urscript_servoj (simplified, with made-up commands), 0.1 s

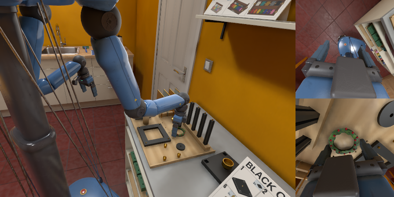R joints 16 14 74 0 -89 63, 504 -337 24, 0 0 -100, -98 -19 0, 94. L joints 6 -27 138 0 -99 0, 302 239 157, 21 2 -98, 10 -99 0, 94. Torso joints 831. Base. Camera -258 -640 671, 72 51 -48, 60 -79 6
right: servoj([0.2785, 0.2498, 1.2953, 0.0009, -1.5474, 1.1006])
right: rq_move(0)
left: servoj([0.1031, -0.4725, 2.4129, -0.0015, -1.7324, -0.0030])
left: rq_move(0)
set_torso([0.831])
set_base([0.000, 0.000, 0.0000])

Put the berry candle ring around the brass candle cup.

right: servoj([0.2993, 0.2637, 1.2738, -0.0002, -1.5375, 1.0795])
left: servoj([0.1051, -0.4731, 2.4131, -0.0009, -1.7319, -0.0047])
set_base([0.000, 0.000, 0.0003])
